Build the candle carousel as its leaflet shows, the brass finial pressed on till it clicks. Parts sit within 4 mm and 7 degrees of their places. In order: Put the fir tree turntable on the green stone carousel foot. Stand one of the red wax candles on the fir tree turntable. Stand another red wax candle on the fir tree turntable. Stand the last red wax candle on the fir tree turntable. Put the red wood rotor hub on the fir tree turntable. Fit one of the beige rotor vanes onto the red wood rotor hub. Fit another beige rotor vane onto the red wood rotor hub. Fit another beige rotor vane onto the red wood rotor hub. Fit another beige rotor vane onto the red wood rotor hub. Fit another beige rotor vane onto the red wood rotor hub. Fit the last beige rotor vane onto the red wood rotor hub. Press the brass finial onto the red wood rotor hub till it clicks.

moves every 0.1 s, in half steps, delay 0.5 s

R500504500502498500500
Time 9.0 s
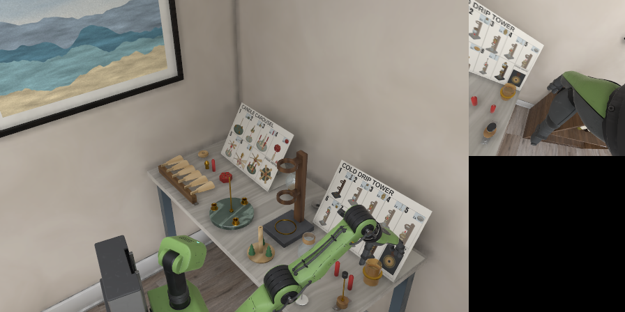C534 R599757485500600499592500539096t515488623i521606624m504606625r487607622e526755453

hold
Ri501500500r500489501
R504506498i502500500m501500500r500458494
Rm502500500r502436467e519528529
Ri502500500m502500500r503447447e521530529
Rr502476456e521532531
R502504498r501496477e523532531
Rr500499493
Rr500500495
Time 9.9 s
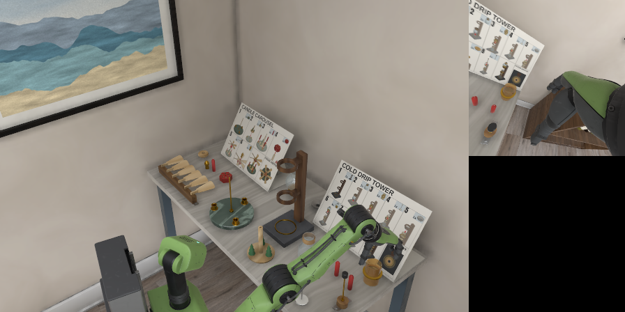C534 R599758485500600499592500539096t515488623i523605624m505606625r488565615e524754452

R502504498
R502498498e513512527
R502490498e517508529
R502482498e517500529
R502476498e515492527
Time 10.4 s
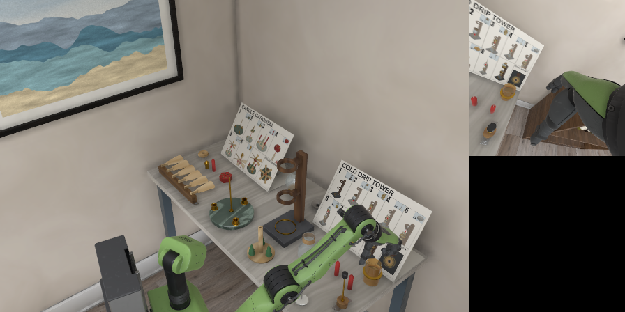C534 R599757485500600499592500539096t515488623i524605624m506606625r490539568e526755453

R502468498e515486527
R502464498e513480527
R502458498e509476526
R504450498e509472526
R504450498e509472526
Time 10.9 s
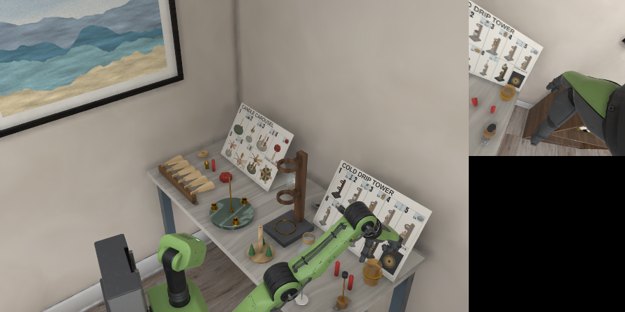C534 R599753485500600499592500539096t515488623i524605624m506606625r490540566e525751453

R504454498e511474528
R504456498e513476527
R504458498e513476527
R504456498e513474527
R504456498e513476527
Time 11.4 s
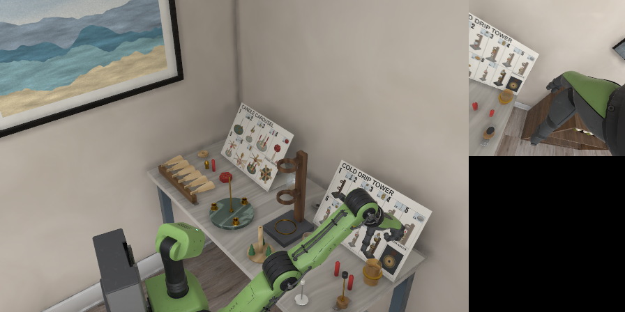C534 R599740485501600500592499539096t515488623i524605624m506606625r490540566e525738452

R504456498e513476527
R506456498e513476529
R506456498e511474528
R504456498e511474530
R504454498e511476530
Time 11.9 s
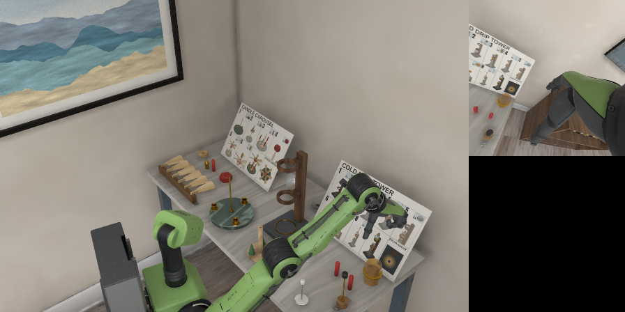C534 R599728485501600500592499539096t515488623i524605624m506606625r490540566e525726452

R504454498e513476529
R506458498e513476529
R506458500e513476529
R504458500e511476530
R504456498e511476530
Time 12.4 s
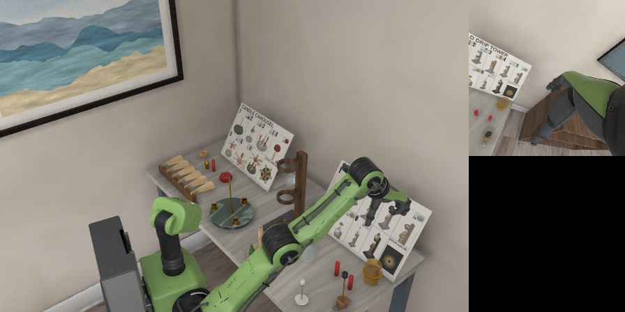C534 R599715485501600500592499539096t515488623i524605624m506606625r490540566e525713452

R504456498e511476530
R504456498e511476530
R504454498e511474530
R504454498e511474530
R506456498e511476532
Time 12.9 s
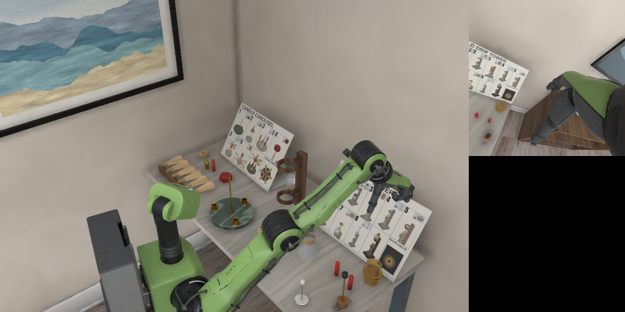C534 R599703485501600500592499539096t515488623i524605624m506606625r490540566e525701452

R506458498e513476531
R506458498e511476532
R504454498e511474532
R504454498e511474532
R504454498e511474532
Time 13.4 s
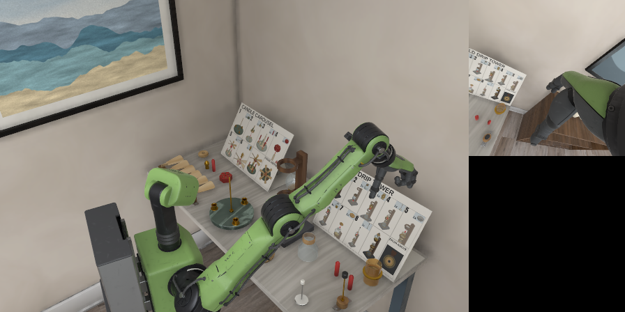C534 R599690485501600500592499539096t515488623i524605624m506606625r490540566e525688452

R506456498e511476532
R506458498e513476531
R506464498e514478533
R504470498e518484535
R504478498e516494535
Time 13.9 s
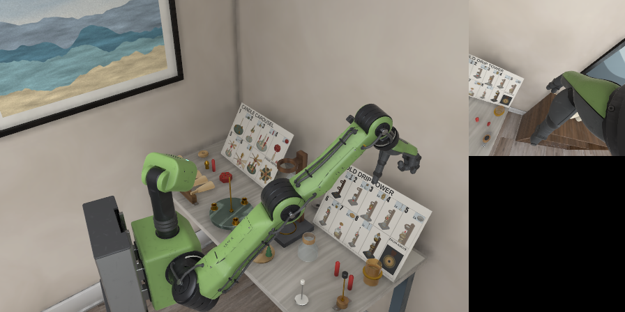C534 R599678485501600500592499539096t515488623i524605624m506606625r490540566e525676452

R504484498e514502533
R502492496e514508533
R502498496e512516534
hold
hold
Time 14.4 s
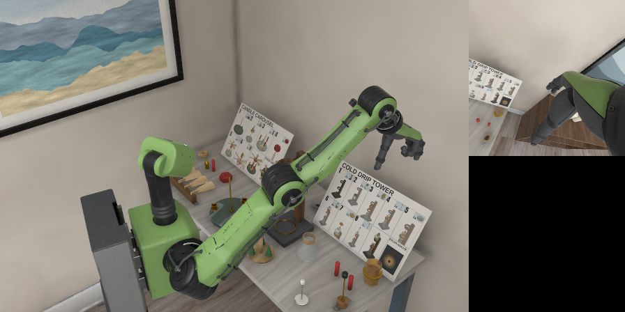C534 R599668485500600499592500539096t515488623i524605624m506606625r490540566e526665452

hold
B500500504
B500500516
B500500532
R502504504 B500500547
B500500559
R502504502 B500500568
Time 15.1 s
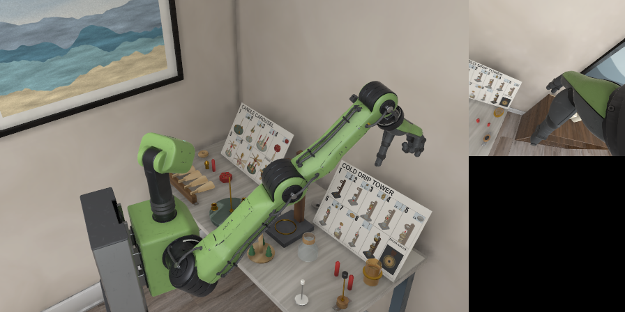C534 R599666485500600499592500539096t515488623i524605624m506606625r490540566e526664452

B500500573
B500500573
B500500570
B500500563
B500500553
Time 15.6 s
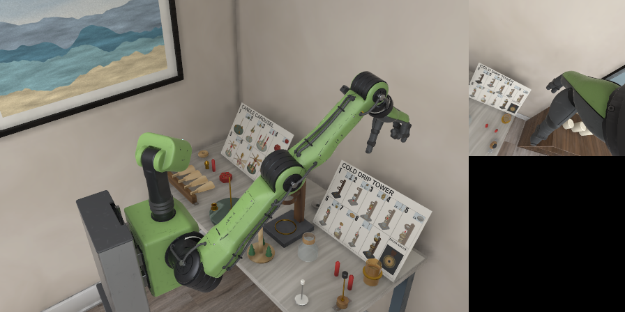C534 R595666511500600499585500553096t515488623i524605624m506606625r490540566e527663468

B500500539
B500500524
R506502496 B499500511
R508502494e500526538 B495500510
B489500522
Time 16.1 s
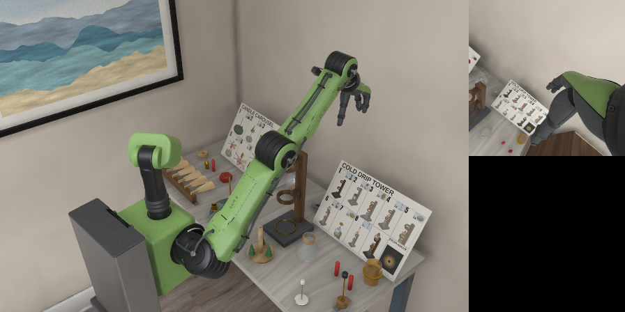C534 R579666550501600499569500572096t515488623i524605624m506606625r490540566e524663491

R500504500 B482499538
B476499552
B471498564
R475496487 B467498570
B465498573
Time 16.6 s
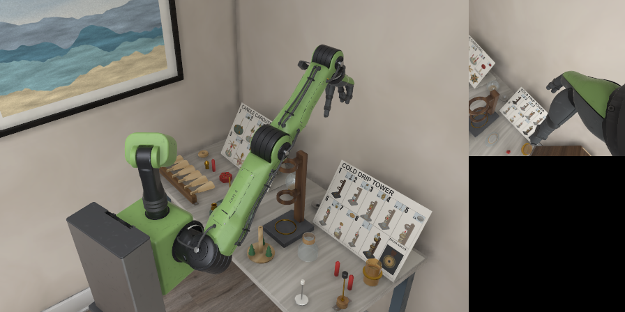C534 R573666559501600500563500577096t515488623i524605624m506606625r490540566e522664496

B465498573
B467498572
R511516481 B469498567
B473498558
B478499546
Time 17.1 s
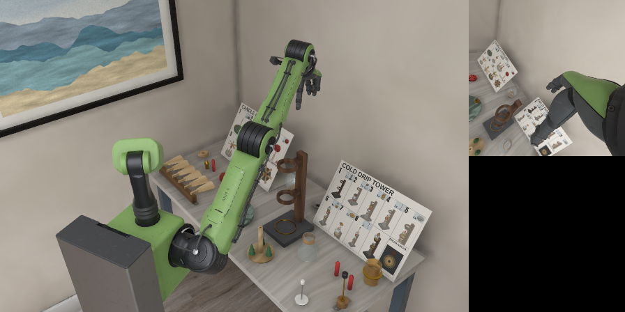C534 R542665577501600499545500589096t515488623i524605624m506606625r490540566e503662502

R500512490 B485499532
B492500517
hold
R490516504498500500500e489530533
hold
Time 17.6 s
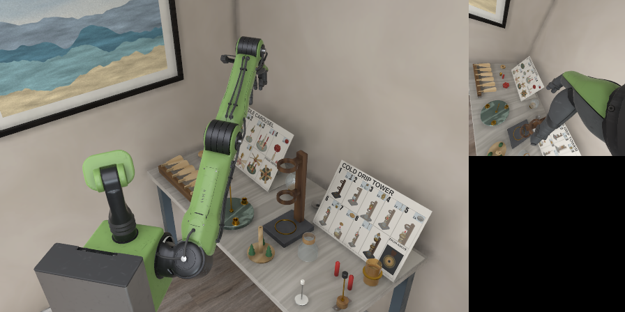C534 R504665585500600500522500598096t515488623i524605624m506606625r490540566e486662503

R484508507
hold
hold
hold
hold
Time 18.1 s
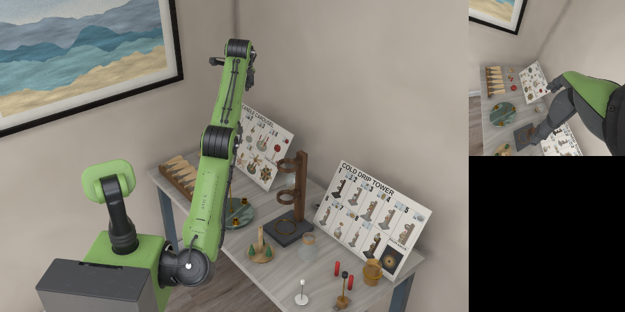C534 R499666584500600500518500598096t515488623i524605624m506606625r490540566e482667509

hold
hold
R509522488504504504500t500504501i500493501m500496500e491566562
R506540498506508504500t500512501i500485501m500488500
R503560512506510506500t500511501i500486501m500488500
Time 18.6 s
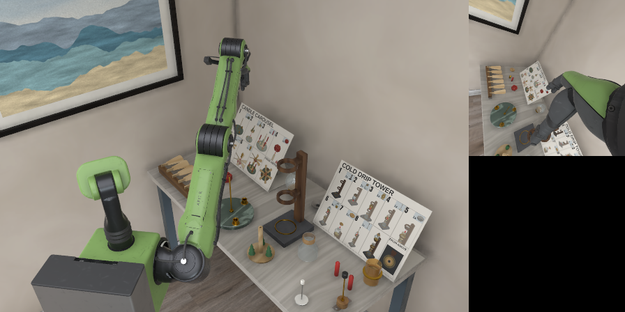C534 R496666588501600499518501598096t515488623i524605624m506606625r490540566e483665506

R503576528508514510500t500513500i500489500m500488500
R502586540513518511500t500512500i500489500m500488500
R502592544517518511500t500513500i500489500m500488500
R506594542517518511500t500514500i500489500m500488500
R507596532519518511500t500512500i500489500m500488500
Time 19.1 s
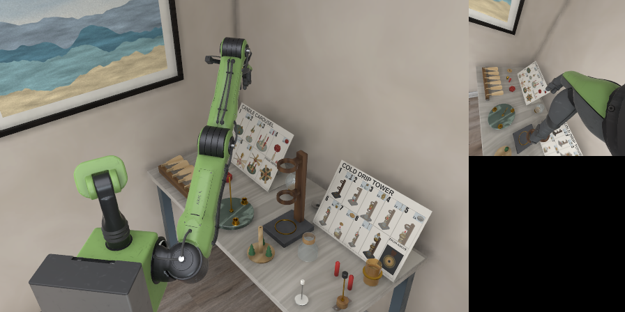C534 R498668589500600502523498597086t515495624i524594626m506599625r490540566e485678516

R505596520521520511500t500510500i500495500m500489500
R502598506521520511500t500502500i500495500m500495500
R502600492521518511500t500502500m500496500
R501604476523518511500t500499500m500499500
R502606462523518513500t500507499i499496499m500495499r500500498
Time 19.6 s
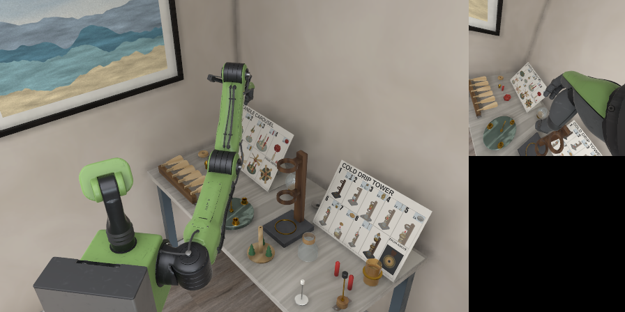C534 R498688600492598516539489591050t515514624i524578626m506581625r490540566e485708529

R508602448521516513500t500502500i500499500m500499500r500500499
R512574451514512509500t500506499i500497499m500497499
R519534467t500499500i500502500m500502500r500500501
hold
hold
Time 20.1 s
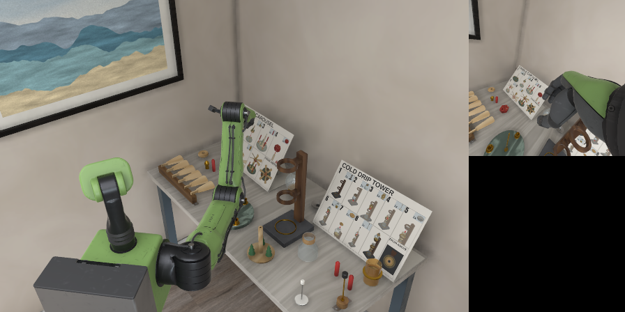C534 R496715601487592537556476579037t515520624i524571626m506572625r490540566e486746527

hold
R526506489500500504500
R525518487500502506500
R530548465504506508500
R535578438506510508500
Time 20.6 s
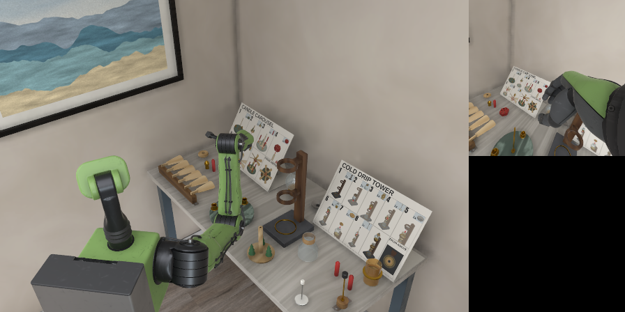C534 R494727595486588546563472573033t515523624i523571625m506571625r490540566e487759522

R539592424506514508500
R542592422502514508500
R549590424494514508500
R553592428490516508500
R549572444490512506500
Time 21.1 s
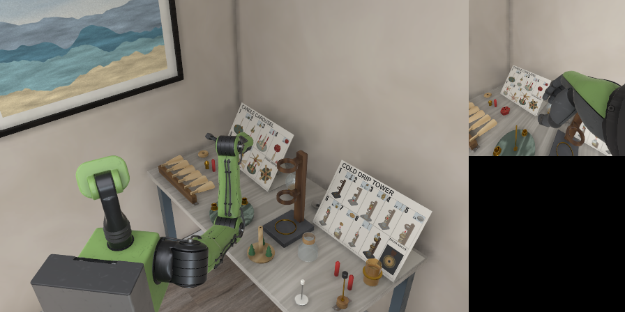C534 R494733592485586548567473569034t515523624i523571625m506572625r490540566e488769516

R537536468492506502500
R522508489
hold
hold
R496502504500500500500
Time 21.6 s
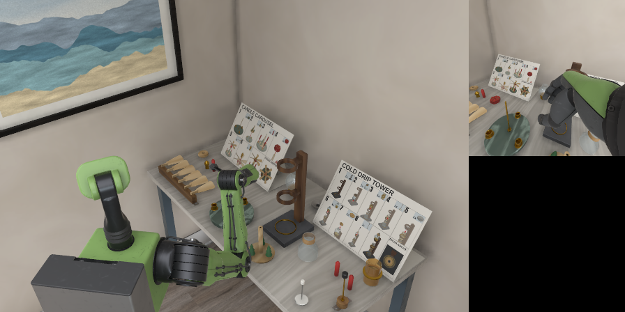C534 R500757575486586549578479559034t515523624i523571625m506572625r490540566e493787497

hold
hold
hold
hold
hold
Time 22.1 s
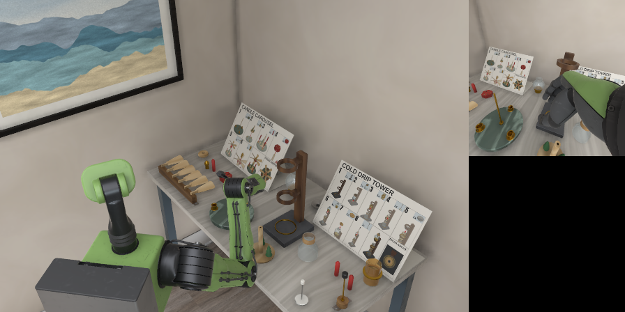C534 R503759573486587546578481559034t515523624i523571625m506572625r490540566e493786497

R506502496500500500500
R504502496
R502502498
R502502498500500500500
hold
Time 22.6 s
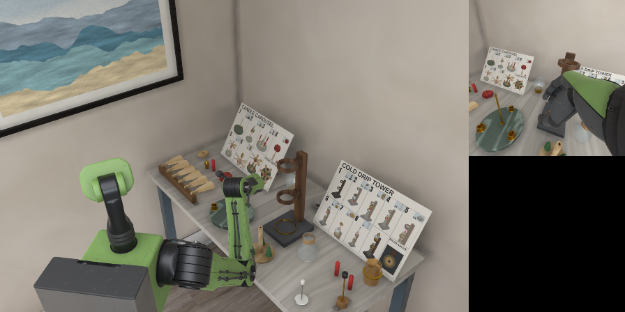C534 R503759573486587547579481559034t515523624i523571625m506572625r490540566e493786497

hold
R502522492496502502500
R502526492
R502516494498502502500
hold
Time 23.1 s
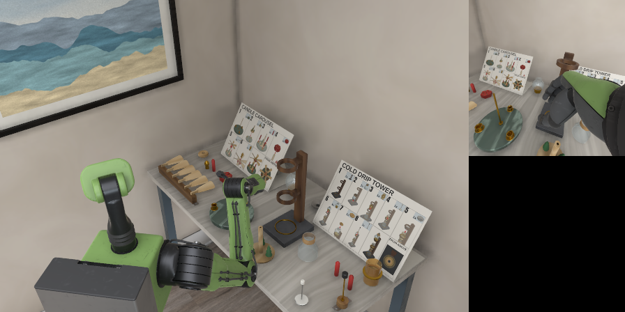C534 R504759572487587547579481558034t515523624i523571625m506572625r490540566e494786497

hold
hold
hold
hold
R500502502
